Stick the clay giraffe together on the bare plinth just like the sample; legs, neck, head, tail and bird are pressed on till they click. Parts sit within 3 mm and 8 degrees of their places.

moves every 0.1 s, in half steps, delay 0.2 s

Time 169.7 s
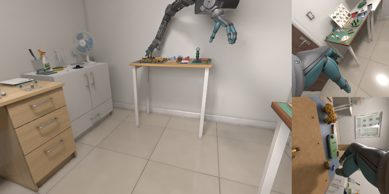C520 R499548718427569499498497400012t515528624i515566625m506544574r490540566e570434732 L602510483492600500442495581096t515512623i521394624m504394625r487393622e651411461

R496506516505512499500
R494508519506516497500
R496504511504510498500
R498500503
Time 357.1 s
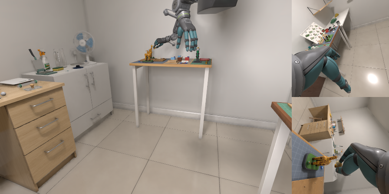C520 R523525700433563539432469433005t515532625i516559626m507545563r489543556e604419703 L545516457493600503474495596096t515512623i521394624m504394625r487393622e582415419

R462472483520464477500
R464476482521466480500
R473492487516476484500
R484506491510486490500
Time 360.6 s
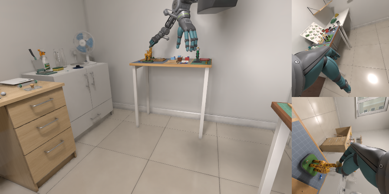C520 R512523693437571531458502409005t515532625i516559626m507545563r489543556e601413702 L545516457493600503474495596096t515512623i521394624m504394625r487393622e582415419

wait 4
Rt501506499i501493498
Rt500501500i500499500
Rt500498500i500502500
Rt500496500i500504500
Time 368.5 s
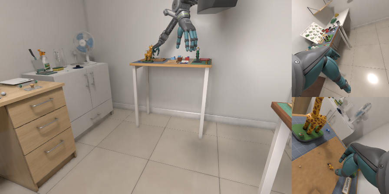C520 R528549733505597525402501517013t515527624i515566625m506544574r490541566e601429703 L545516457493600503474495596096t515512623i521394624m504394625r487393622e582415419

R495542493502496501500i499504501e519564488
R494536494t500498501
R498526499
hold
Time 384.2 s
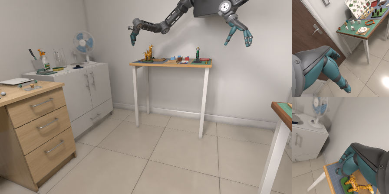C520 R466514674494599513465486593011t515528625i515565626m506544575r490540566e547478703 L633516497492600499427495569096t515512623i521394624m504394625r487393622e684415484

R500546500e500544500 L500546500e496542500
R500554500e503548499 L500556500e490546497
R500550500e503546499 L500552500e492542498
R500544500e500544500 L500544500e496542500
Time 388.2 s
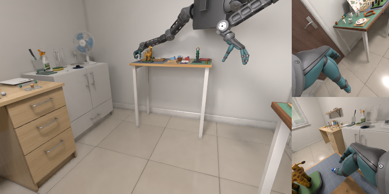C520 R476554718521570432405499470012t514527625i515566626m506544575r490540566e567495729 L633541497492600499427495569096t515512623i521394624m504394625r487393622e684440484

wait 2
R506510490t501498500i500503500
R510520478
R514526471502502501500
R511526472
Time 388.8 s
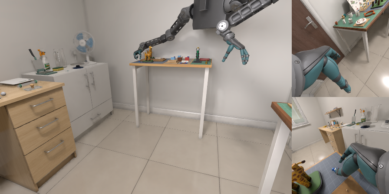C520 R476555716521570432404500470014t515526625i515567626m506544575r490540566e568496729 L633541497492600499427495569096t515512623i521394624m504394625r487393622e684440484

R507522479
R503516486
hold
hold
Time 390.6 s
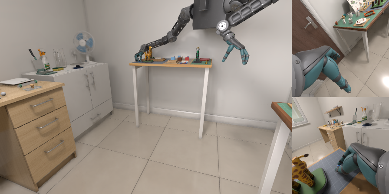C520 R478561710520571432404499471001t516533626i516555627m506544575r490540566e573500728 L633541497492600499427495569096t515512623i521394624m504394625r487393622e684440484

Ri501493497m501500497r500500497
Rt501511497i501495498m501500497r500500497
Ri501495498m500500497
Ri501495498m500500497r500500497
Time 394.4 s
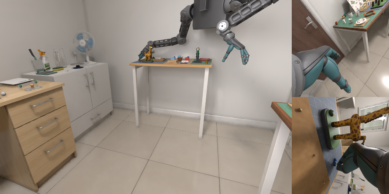C520 R478557712429570507491501400000t515539624i517551625m506544568r490541560e600506728 L633541497492600499427495569096t515512623i521394624m504394625r487393622e684441484

R491494508t500501499i500499500m500500501r500500501
R481488517499500497500t500495500i500506501m500500503r500499503e480488511
R479484516494506490500t500487500i499515501m500500505r500499505e472482516
R487486511488512481500t500486500i499517500m500500505r500499505e475480516
R493486505481516473500i499513499m500500504
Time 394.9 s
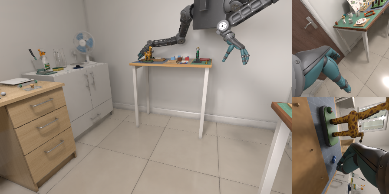C520 R476556714431572507490500400000t515537624i517553626m506544570r490541562e598505729 L633541497492600499427495569096t515512623i521394624m504394625r487393622e684441484

R496486502475518467500i499507499
R496486502474520465500t500499500
R496488502476522466500
R496492502476520466500
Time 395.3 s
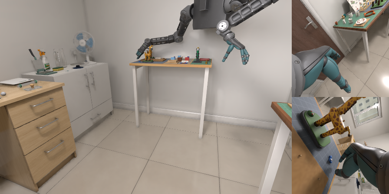C520 R475553715448585503477489403017t515525624i516569626m506544574r490540566e592501732 L633541497492600499427495569096t515512623i521394624m504394625r487393622e684440484

R496496502474520465500
R496496502474520465500
R498498503476520466500t500501500
R496500502476520466500e466482503
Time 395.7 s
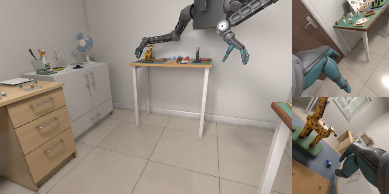C520 R475552715473596492458481411017t515525624i515569626m506544574r490540566e584497734 L633541497492600499427495569096t515512623i521394624m504394625r487393622e684440484

R495500504476520466500
R497500505476520466500
R498502503476520466500
R498506503476520466500
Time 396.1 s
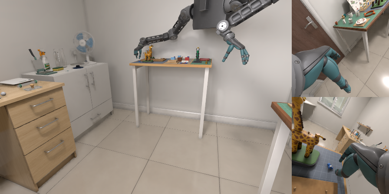C520 R475552716496597477440479423016t515526624i515569626m506544574r490540566e577494734 L633541497492600499427495569096t515512623i521394624m504394625r487393622e684441484

R498506503474520465500
R498506503474520465500
R498508503476520466500
R498508503476520466500
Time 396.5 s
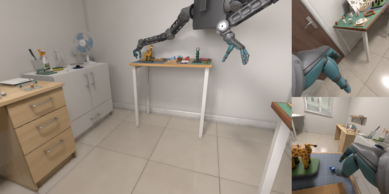C520 R476553716517589459424485437016t515526624i515569626m506544574r490540566e569493731 L633541497492600499427495569096t515512623i521394624m504394625r487393622e684441484

R498508503478520467500
R498506503483516474500
R501506503488510481500
R502504501493506489500
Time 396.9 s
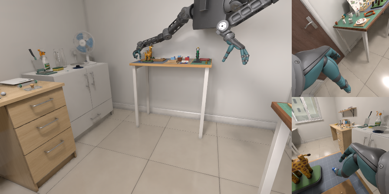C520 R476554716530575441413496451016t515526624i515569626m506544574r490540566e560493726 L633541497492600499427495569096t515512623i521394624m504394625r487393622e684441484

R500502500
hold
hold
hold
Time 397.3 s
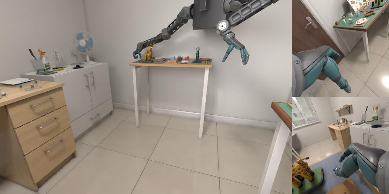C520 R476554717533570436411500454016t515526624i515569626m506544574r490540566e556493724 L633541497492600499427495569096t515512623i521394624m504394625r487393622e684441484

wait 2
R505514487502506501500
R513526473503510502500
R519530471504510500500
R511522481502510501500
R504516489
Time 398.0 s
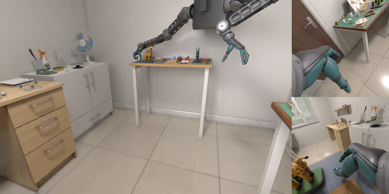C520 R477557714530571436410500457016t515526624i515569626m506544574r490540566e562495726 L633541497492600499427495569096t515512623i521394624m504394625r487393622e684441484

R503512495502502501500e510500503
R504510498
R504508500
R504508500i499500500
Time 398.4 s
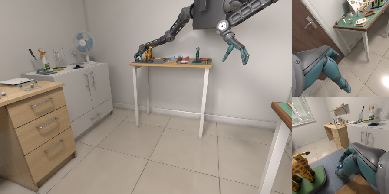C520 R479561710527572436408500461016t515526624i515569626m506544575r490540566e567497727 L633541497492600499427495569096t515512623i521394624m504394625r487393622e684441484

R504510500t499502500i499497499m500500499
Rt499506499i500492498m500500497r500500498
Rt499508499i500491498r500500497
Rm500500497
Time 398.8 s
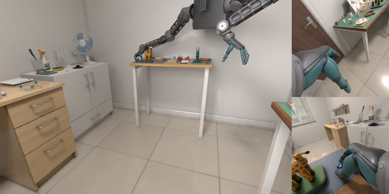C520 R479561711526572436408499461016t516526624i516569626m506544574r490540566e567497727 L633541497492600499427495569096t515512623i521394624m504394625r487393622e684440484

Rm500500497r500500497
Rt498501499i500499500m500500497r500500497
Rt498499500i500502501m500500497
Rt498498501m500500497r500501498
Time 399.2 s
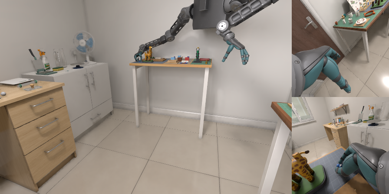C520 R479561711526572436408499461006t517532623i516561624m507544570r490540563e567497727 L633541497492600499427495569096t515512623i521394624m504394625r487393622e684440484

Rt498497501i499504501m500500499
Rt498496501m500500501r500501501
R507506495i499504501m500500503r500500502
R507506492t498495501
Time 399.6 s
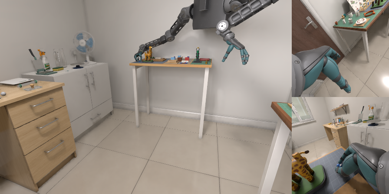C520 R479561711526572436408499462005t517533623i516561624m507544567r490541560e567497727 L633541498492600499427495569096t515512623i521394624m504394625r487393622e684440484

Ri499504501m500500503r500500502
hold
Rr500500502
hold
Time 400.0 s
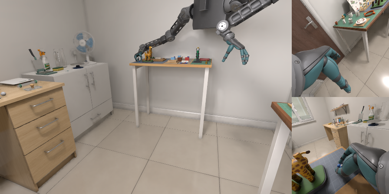C520 R479561710526572436408499462008t517530624i516563625m507544570r490541562e568498728 L633541498492600499427495569096t515512623i521394624m504394625r487393622e684440484

Rm500500501
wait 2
Rt499503500i500497500
Rt499505499i500495499m500500497r500500497
hold
Rt498505499i500495499m500500497
Rm500500497r500500497
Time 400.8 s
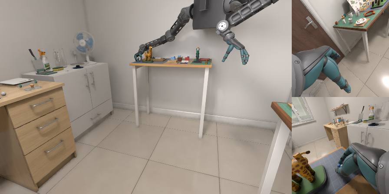C520 R479561710526572436408499461005t517532624i516560624m507544570r490541562e568498728 L633541497492600499427495569096t515512623i521394624m504394625r487393622e684440484

Rm500500497
Rt498503499i500497499m500500497r500501497
Rt499503499
Rm500501498
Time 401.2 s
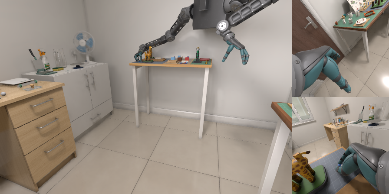C520 R479561710526572436408499461001t517535623i516558624m507544567r490541559e568498728 L633541497492600499427495569096t515512623i521394624m504394625r487393622e684440484

hold
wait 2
R504504500
hold
hold
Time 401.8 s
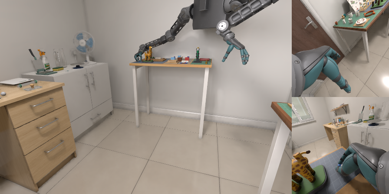C520 R479561710526572436408499461001t517535623i516558624m507545564r490542558e568498728 L633541497492600499427495569096t515512623i521394624m504394625r487393622e684440484

R503504499
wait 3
R503502499
R503500499
R503498499
R502492501t499500500i500499500m499499501
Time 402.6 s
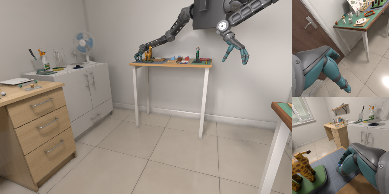C520 R480561710527572436408500461001t517536623i516558624m507545564r490542558e568498728 L633541497492600499427495569096t515512623i521394624m504394625r487393622e684440484

R500486500i500500501m499499502r500500501
R498482499r500500502
R500482500i500499500m500500502
R500488500i500498499
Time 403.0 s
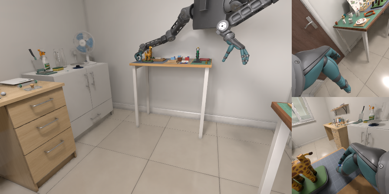C520 R480559710527572436408500461001t516535623i516559625m506544566r490542558e569497729 L633541497492600499427495569096t515512623i521394624m504394625r487393622e684440484

Rt500501500
Rt499501501i500499501m500500507r500498507
hold
Rt499502501i500499501r500499505
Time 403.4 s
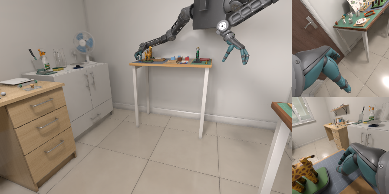C520 R480557710527572436408500461000t516536623i516557624m506544567r490542560e570496730 L633541497492600499427495569096t515512623i521394624m504394625r487393622e684440484

Rt500503500i500496500m500500502
Rt500504500i500495500
Rt500504500
Ri501496500
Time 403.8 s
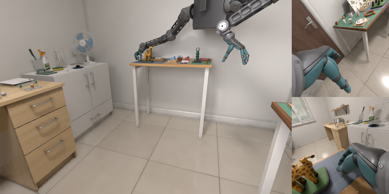C520 R480557710527572436408500461000t515538624i516555626m506544574r490540566e570496730 L633541497492600499427495569096t515512623i521394624m504394625r487393622e684440484

Rt500504500
Rt500504499i501494498m500500499r500500499
Rt501508497i501491497m500500497r500500497
Rt500505499i500496499
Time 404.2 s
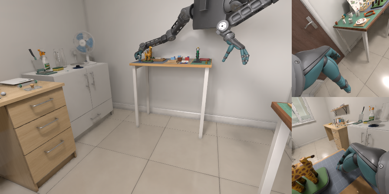C520 R480557710527572436408500461000t515540625i517552626m506544574r490540566e570496730 L633541497492600499427495569096t515512623i521394624m504394625r487393622e684440484

Rt500504499i500500501
Rt500506499i500498500
Rt501507498i501495498
R500494500501496503500t501504499i501497499r500500501
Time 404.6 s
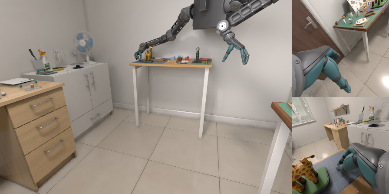C520 R480557710527572436408500461000t514540625i517552626m506544571r490540563e570496730 L633541497492600499427495569096t515512623i521394624m504394625r487393622e684440484

R498486499503488506500t501494500i500507501m500500502
R497484498506478513500t500485500i498518501m500500503r500500502
R498490496508466518500t500484499i497524501r500500502
R499494495510460522500i499515498
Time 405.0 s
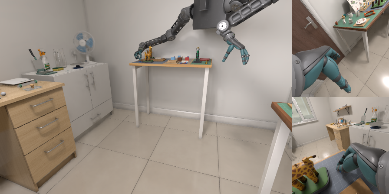C520 R480555710528574439410497456000t515537625i517552626m506543572r490540564e570496730 L633541497492600499427495569096t515512623i521394624m504394625r487393622e684440484

R497494494510458522500i499506499
R498496496511458520500
R498496496510458522500
R499496495512458523500
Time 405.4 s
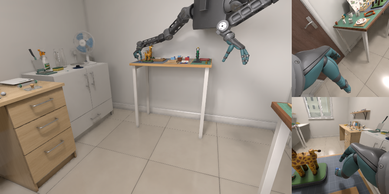C520 R479554709531583454428488431019t515523624i515571626m506544574r490540566e562494727 L633541497492600499427495569096t515512623i521394624m504394625r487393622e684440484

R499494495512458523500
R499494495510458522500
R500496496510458522500
R500496496510458522500t500501500
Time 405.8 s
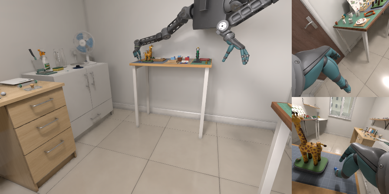C520 R479554709528591471456485411020t515523624i515571626m506544574r490540566e556492725 L633541497492600499427495569096t515512623i521394624m504394625r487393622e684440484

R500496496510458522500
R500496496510458522500
R500496496512458523500
R502496497512458523500e501486510
